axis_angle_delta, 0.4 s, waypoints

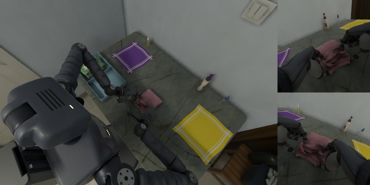R 391 -24 39, 16 38 -91, 98 3 18, 23, tips 15 21 125, 15 73 125, 6 43 74, -10 40 66, -21 39 59. L 396 82 39, 11 -40 -91, -97 14 -18, 23, tips 15 -20 124, 15 -73 125, 6 -44 74, -10 -40 66, -21 -39 60. Base. Camera 189 -203 876, 27 34 -90, 76 -65 -2

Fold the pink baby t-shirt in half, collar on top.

right position: -0.6 0.0 3.0; rotation: 0.03 1.00 -0.01 6.9; gripper: 2.3; thumb: 0.0 0.0 0.0; index: 0.0 0.0 0.0; middle: 0.0 0.0 0.0; ring: 0.0 0.0 0.0; little: 0.1 0.0 0.0
left position: -0.2 -0.1 2.9; rotation: 0.22 0.98 0.01 7.0; gripper: 2.3; thumb: 0.0 0.0 0.0; index: 0.0 0.0 0.0; middle: 0.0 0.1 -0.1; ring: 0.0 0.0 0.0; little: 0.0 0.0 0.0
base: 0.0 0.0 0.0
